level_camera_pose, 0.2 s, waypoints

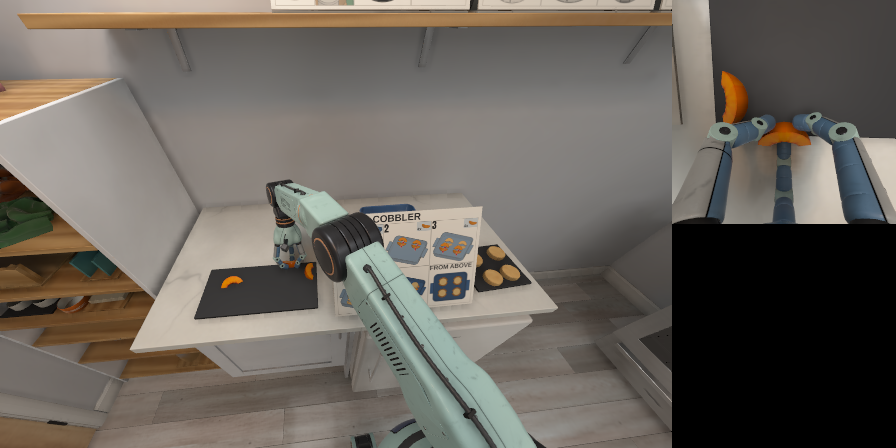R -153 633 468, 4 95 -31, -92 16 36, 25, tips 0 -20 147, 18 10 146, -18 10 147. Base. Camera 656, 0 69 72, 100 0 0
R462658367504595469408516536025t500500500i500500500m500500500 B500500500

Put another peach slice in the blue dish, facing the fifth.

R462657367504595469408516537009t500503499i496499499m504497498
